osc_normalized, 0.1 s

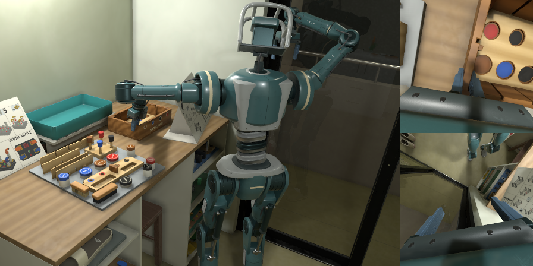R 321 -268 471, 0 0 -100, 0 100 0, 110. L 417 473 65, 14 15 -98, 74 -67 0, 14. Base. Camera -1300 623 869, 87 -26 -43, -25 -97 7

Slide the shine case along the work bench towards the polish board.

[0.000, 0.000, 0.000, 0.000, 0.000, 0.000, -1.00, -0.073, 0.015, 0.001, -0.002, 0.010, 0.006, 1.00, 0.000, 0.000, 0.000]
